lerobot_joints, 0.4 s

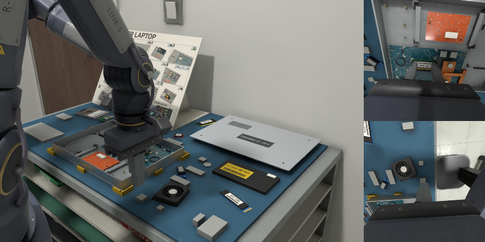R joints -38 24 -40 129 -10 32 99, 336 -203 63, 1 0 -100, -100 1 -1, 0. L joints -15 61 27 84 -47 61 -118, 468 -56 36, -1 0 -100, 1 100 0, 36. Torso joints 529. Base. Camera -39 -652 431, 70 61 -39, 65 -76 -2
{"right_j1.pos": -37.9, "right_j2.pos": 23.9, "right_j3.pos": -39.7, "right_j4.pos": 129.3, "right_j5.pos": -9.5, "right_j6.pos": 32.0, "right_j7.pos": 99.1, "right_grip.pos": 0, "left_j1.pos": -14.8, "left_j2.pos": 60.7, "left_j3.pos": 26.7, "left_j4.pos": 83.9, "left_j5.pos": -47.3, "left_j6.pos": 61.2, "left_j7.pos": -117.7, "left_grip.pos": 32, "t1.pos": 529.3, "forward.pos": 0.0, "left.pos": 0.0, "turn_left.pos": 0.0}

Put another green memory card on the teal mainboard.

{"right_j1.pos": -38.3, "right_j2.pos": 23.6, "right_j3.pos": -39.9, "right_j4.pos": 129.5, "right_j5.pos": -9.7, "right_j6.pos": 32.0, "right_j7.pos": 99.4, "right_grip.pos": 0, "left_j1.pos": -14.9, "left_j2.pos": 60.1, "left_j3.pos": 26.9, "left_j4.pos": 84.0, "left_j5.pos": -47.0, "left_j6.pos": 61.7, "left_j7.pos": -117.8, "left_grip.pos": 32, "t1.pos": 529.6, "forward.pos": 0.2, "left.pos": 0.0, "turn_left.pos": 0.0}
